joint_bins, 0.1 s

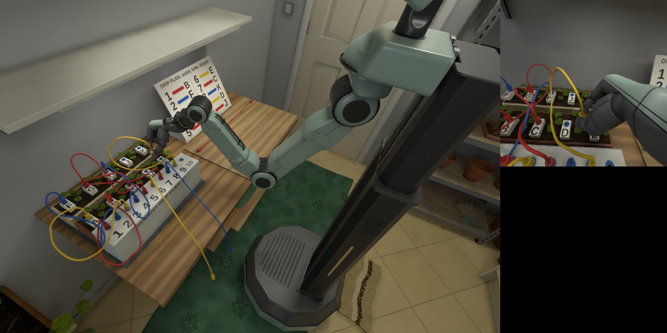R joints -18 24 117 0 -95 44, 656 235 982, 13 48 -87, 96 -26 0, 0, tips 20 42 149, 22 68 150, 8 54 76, -13 52 68. Torso joints 569. Base. Camera 80 674 1613, 27 -64 -72, -88 -46 9

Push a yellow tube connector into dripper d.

125 129 125 126 130 130 0 128 128 128 128 128 128 128 128 128 128 128 128 128 128 128 128
